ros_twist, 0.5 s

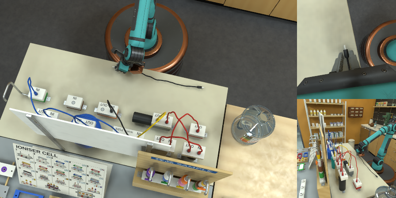R 447 15 796, 9 -39 -91, -97 -22 0, 21. Base. Camera 1116 418 2494, -32 -10 -94, -43 90 5

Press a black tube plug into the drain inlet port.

twist: {linear: {x: 0.000, y: 0.000, z: 0.000}, angular: {x: 0.00, y: 0.00, z: 0.00}}
gripper: {position: 0.000}
cmd_vel: {linear: {x: 0.000, y: 0.000}, angular: {z: 0.000}}
